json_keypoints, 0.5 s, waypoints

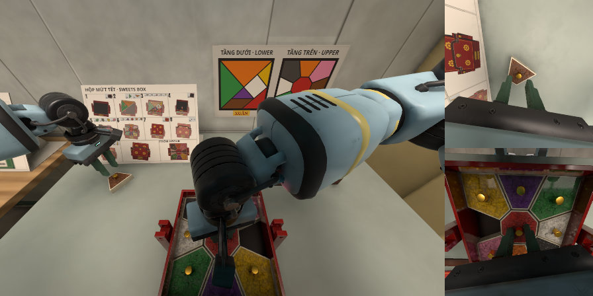R 337 1 96, 0 -1 -100, -27 96 -1, 23. L 540 371 79, 0 0 -100, -99 17 0, 28. Base. Head 0 41. Camera 219 0 451, 75 0 -66, 0 -100 0
{"right": {"points": [337.3, 2.0, 215.8, 342.6, -19.5, 95.9, 331.3, 21.5, 95.6]}, "left": {"points": [540.1, 371.7, 198.9, 515.9, 375.5, 79.0, 563.6, 367.5, 78.9]}, "base": [0.0, 0.0, 0.000], "head": [0.001, 0.724]}

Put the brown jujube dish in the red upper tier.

{"right": {"points": [337.3, 2.0, 215.8, 342.7, -19.4, 95.9, 331.1, 21.5, 95.6]}, "left": {"points": [540.1, 371.6, 174.9, 517.4, 375.1, 55.0, 562.1, 367.6, 54.9]}, "base": [-0.8, 0.0, -0.001]}
